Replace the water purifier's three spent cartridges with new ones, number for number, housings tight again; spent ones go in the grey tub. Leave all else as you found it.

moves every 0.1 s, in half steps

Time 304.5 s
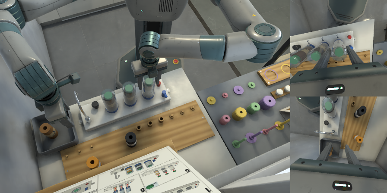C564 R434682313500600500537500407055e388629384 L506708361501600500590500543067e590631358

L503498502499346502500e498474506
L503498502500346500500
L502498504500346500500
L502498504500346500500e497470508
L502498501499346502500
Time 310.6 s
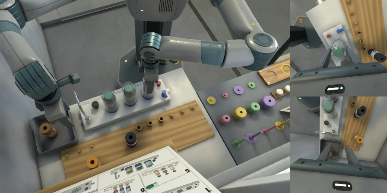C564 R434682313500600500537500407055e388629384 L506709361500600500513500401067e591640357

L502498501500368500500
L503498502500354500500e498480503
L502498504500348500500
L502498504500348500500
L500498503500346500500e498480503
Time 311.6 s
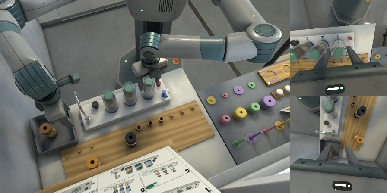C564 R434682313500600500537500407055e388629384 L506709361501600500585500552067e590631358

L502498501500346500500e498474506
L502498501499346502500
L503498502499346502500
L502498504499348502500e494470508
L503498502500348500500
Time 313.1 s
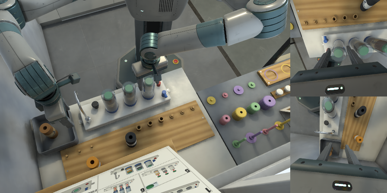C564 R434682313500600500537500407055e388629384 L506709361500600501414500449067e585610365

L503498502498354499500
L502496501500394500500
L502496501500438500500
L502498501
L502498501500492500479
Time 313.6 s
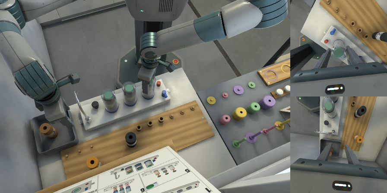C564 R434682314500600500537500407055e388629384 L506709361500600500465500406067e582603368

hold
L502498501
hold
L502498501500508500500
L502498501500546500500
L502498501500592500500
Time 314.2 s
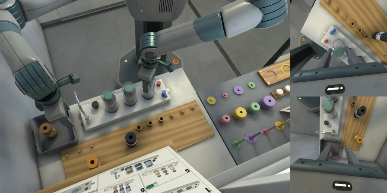C564 R434682314500600500537500407055e388629384 L506709361500600500461500408058e582604368

L502498501500628500500e519542479
L502498501500646500500
L502498501500650500500
L502498501500652500500
L502498501500654500500
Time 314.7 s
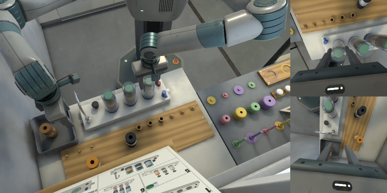C564 R434682313500600500537500407055e388629384 L506709361500600500403500477058e586612364

L503498502500654500500e515546484
L503498502500654500500
L503498502500654500500
L503498502500654500500e510540487
L503498502500654500500
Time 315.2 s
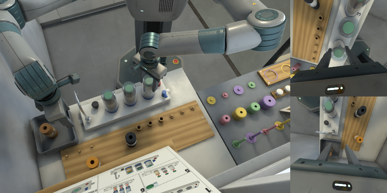C564 R434682313500600500537500407055e388629384 L506709361500600500431500572058e588621361

L503498502500654500500
L503498502500654500500
L503498502500654500500e503532492
L503498502500654500500
L502498501500654500500
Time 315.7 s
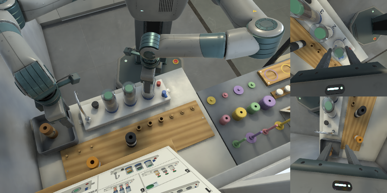C564 R434682313500600500537500407055e388629384 L506709361500600500528500596058e590627359

L502498501500654500500
L502498501500654500500e500530493
L502498501500652500500
L502498501500652500500
L502498501500654500500
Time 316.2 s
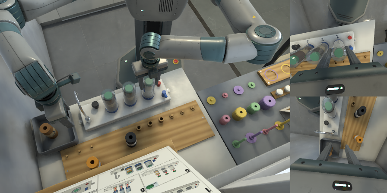C564 R434682313500600500537500407055e388629384 L506709361500600500597500525058e590633358

L502498501500654500500e501526496
L502498501500654500500
L502498501500654500500
L502498501500654500500
L502498501500654500500e502520497
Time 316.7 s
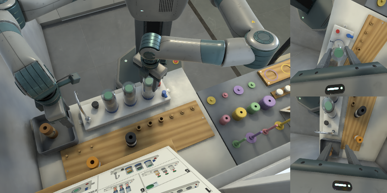C564 R434682313500600500537500407055e388629384 L506709361500600500570500429058e591638357

L502498501500646500500
L502498501500608500500
hold
hold
hold
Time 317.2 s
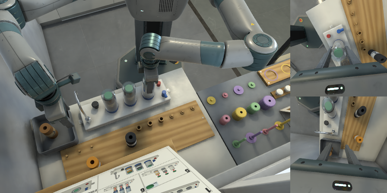C564 R434682313500600500537500407055e388629384 L506709361500600500510500401058e591640357

hold
hold
L502498501500456500510
L502498501500410500500
L503498502500372500500e500482503
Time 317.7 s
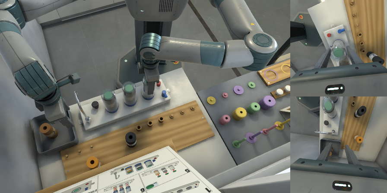C564 R434682313500600500537500407055e388629384 L506709361500600500526500403068e591640357

L503498502500358500500
L503498502500352500500
L500498503500352500500
L502500501500350500500
L500498503500352500500e498478503
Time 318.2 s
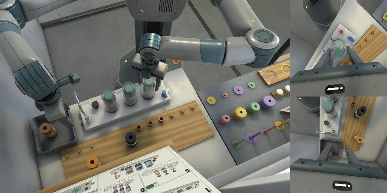C564 R434682313500600500537500407055e388629384 L506709361500600500595500468068e590636357

L502498501500352500500
L502498504500358500500
L502498504500396500500
L502498501499440502500
L502498501
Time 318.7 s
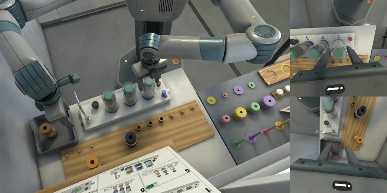C564 R434682313500600500537500407055e388629384 L506709361500600500587500549068e590632358

L502498501500492500478
hold
hold
L503498502500500500500
L503498502500508500500
L503498502500544500500
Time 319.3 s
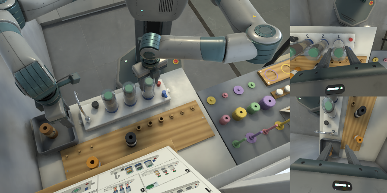C564 R434682313500600500537500407055e388629384 L506709361500600500586500550057e590632358

L502498501500586500500e500514497
L502498501500622500500
L502500501500638500500
L502500501500644500500
L503500502500642500500e502520497
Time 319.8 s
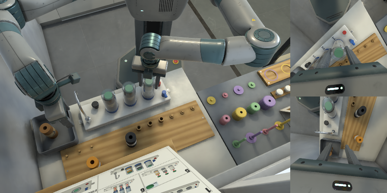C564 R434682314500600500537500407055e388629384 L506710361500600500596500471057e591636358

L503500502500624500500
L503500502500604500500
L503498502500590500500
L503498502500578500500
L503498502500558500500
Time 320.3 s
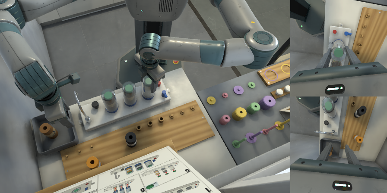C564 R434682313500600500537500407055e388629384 L506710361500600500558500419058e590638357

L503498502500536500500
hold
hold
hold
hold
L502498501499504502515
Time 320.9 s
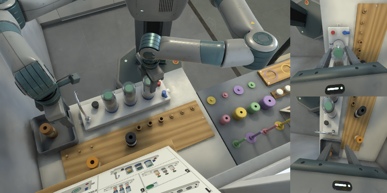C564 R434682313500600500537500407055e388629384 L506710361500600500551500414057e591639357

hold
hold
L503500502500502500500
L502484504
L503460502
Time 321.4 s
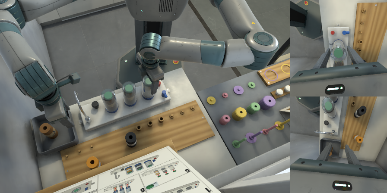C564 R434682313500600500537500407055e388629384 L506709361500600500549500413072e591639357

L494428498500504500500
L482402494500508500500
L461406488500518500500
L436432479500530500500
L419468471500538500503e417490497
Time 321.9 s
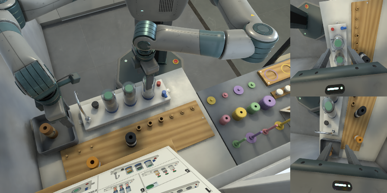C564 R434682314500600500537500407055e388629384 L499694359500600500540500408072e586631358

L408494465500544500500
L416526468499540502500
L435564476499530502500
L460588487499518502500
R503496502 L482592494
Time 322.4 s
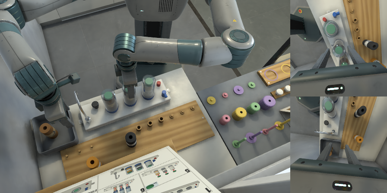C564 R434682313500600500537500407055e388629384 L486702353500600501519501402075e571636357

L494570498
L499542502
hold
hold
L502500501500500500471
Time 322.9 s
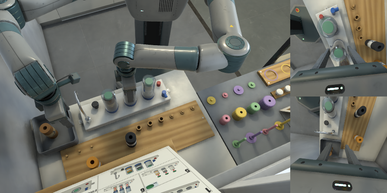C564 R434682314500600500537500407055e388629384 L485710353500600500518500402073e570641356

L503498502
hold
hold
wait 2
L502498501500454500500
L502498501500408500500
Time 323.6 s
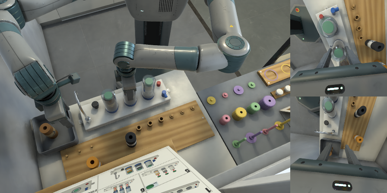C564 R434682313500600500537500407055e388629384 L485710353500600500521500402057e570641356

L502498501500368500500e496484502
L502496501500352500500
L503496502500348500500
L503496502500346500500
L503496502500346500500
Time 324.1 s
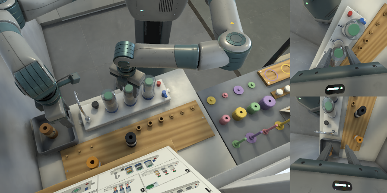C564 R434682313500600500537500407055e388629384 L485710353500600500592500460057e570638356

L503496502500346500500e495480504
L503496502500346500500
L503498502500346500500
L503498502500346500500e494476505
L503498502500346500500
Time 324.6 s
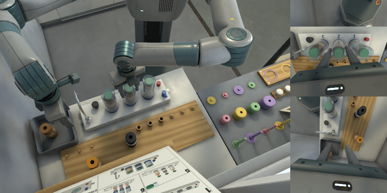C564 R434682313500600500537500407055e388629384 L485710353500600500581500559057e570633357

L503498502500346500500
L502498501500346500500e492474507
L502498501500346500500
L502498501500346500500
L502498501500346500500e493468510
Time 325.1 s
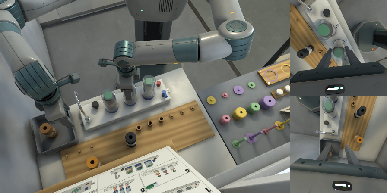C564 R434682314500600500537500407055e388629384 L485709353500600500490500599057e569627358

L502498501500346500500
L502498501500346500500
L502498501500346500500
L502498501500346500500
L502498501500346500500e489462514
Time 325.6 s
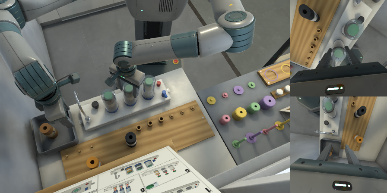C564 R434682314500600500537500407055e388629384 L485709353500600500409500541057e567621361

L502498501500346500500
L502498501500346500500
L502498501500346500500
L502498501500346500500
L502498501500346500500
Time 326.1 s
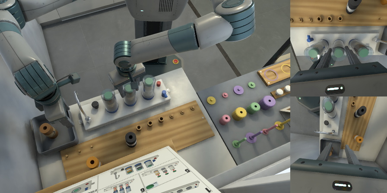C564 R434682314500600500537500407055e388629384 L485709353500600500419500442057e564612364

L502498501500354500500
L502498501500392500500
hold
hold
hold
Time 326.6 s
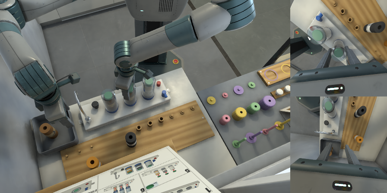C564 R434682314500600500537500407055e388629384 L485709353500600500473500404057e561606367

hold
hold
L503498502500546500510
L503498502500592500500
L503498502500632500500e515544477
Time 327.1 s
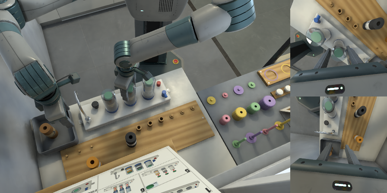C564 R434682314500600500537500407055e388629384 L485709353500600500456500410067e562607366

L502498501500646500500
L502498501500652500500
L502498501499652502500
L502498501499654502500
L503498502499652502500
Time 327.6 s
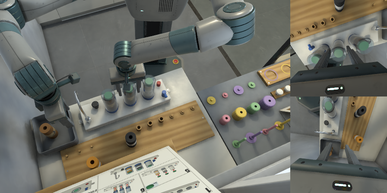C564 R434682313500600500537500407055e388629384 L485709353500600500401500489067e566616362

L503498502500654500500
L503498502500654500500
L502500501500654500500e505542486
L502498501500654500500
L502498501500654500500
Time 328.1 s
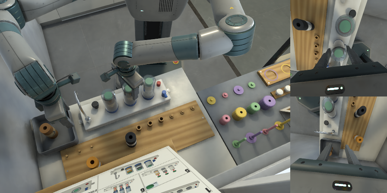C564 R434682313500600500537500407055e388629384 L485709353500600500441500580067e568624359

L502498501500652500500
L502500501500652500500
L502498501500652500500e503530492
L503498502500654500500
L502498504500654500500
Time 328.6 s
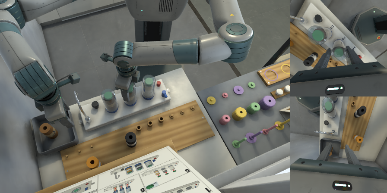C564 R434682313500600500537500407055e388629384 L485709353501600500539500592067e569630358

L502498504500654500500
L502500501500654500500
L502498501500654500500
L502500501500654500500e501524496
L500498503500654500500
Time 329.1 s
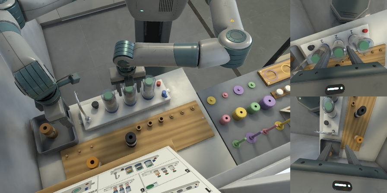C564 R434682313500600500537500407055e388629384 L485709353500600500599500512067e570636357

L500498503500654500500
L502498504500654500500
L503498502500654500500
L502498501500654500500
L502498501500646500500
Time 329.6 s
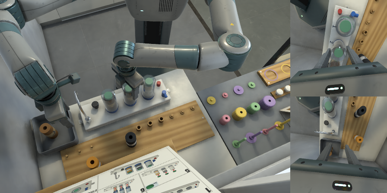C564 R434682313500600500537500407055e388629384 L485709353500600500561500420067e570640356

L502498501500606500500
L502498501500562500500
hold
L503498502500508500479
hold
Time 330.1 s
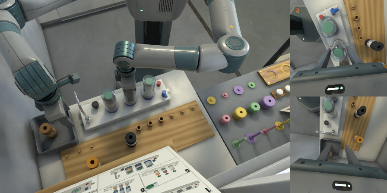C564 R434682313500600500537500407055e388629384 L485709353500600500518500402065e570642356

hold
hold
L502498501499492502500
L502498501499454502500e499490502
L502498501500408500500
